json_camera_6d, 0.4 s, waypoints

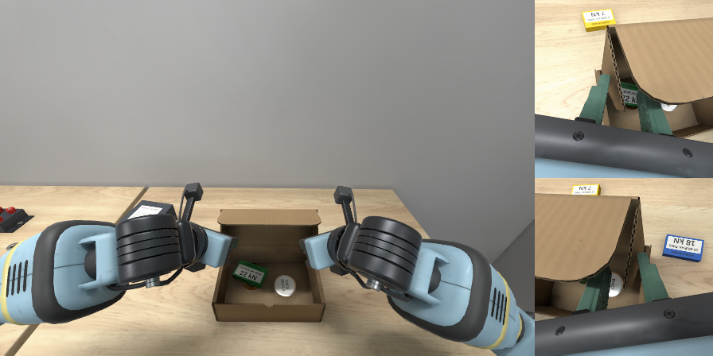R 99 139 466, -22 22 95, 95 -18 27, 32. L -92 134 464, 27 22 94, 93 21 -31, 33. Base. Camera 549, 0 -83 -55
{"right": {"position": [0.099, 0.139, 0.466], "rotation": [-0.235, -0.957, 0.168, 0.946, -0.185, 0.267], "gripper": 0.032}, "left": {"position": [-0.092, 0.134, 0.464], "rotation": [0.264, -0.953, 0.150, 0.926, 0.207, -0.315], "gripper": 0.033}, "base": [0.000, 0.000, 0.000]}

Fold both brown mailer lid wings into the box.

{"right": {"position": [0.097, 0.139, 0.466], "rotation": [-0.377, -0.923, 0.074, 0.836, -0.305, 0.456], "gripper": 0.053}, "left": {"position": [-0.089, 0.135, 0.464], "rotation": [0.402, -0.914, 0.056, 0.805, 0.323, -0.498], "gripper": 0.053}, "base": [0.000, 0.000, 0.000]}
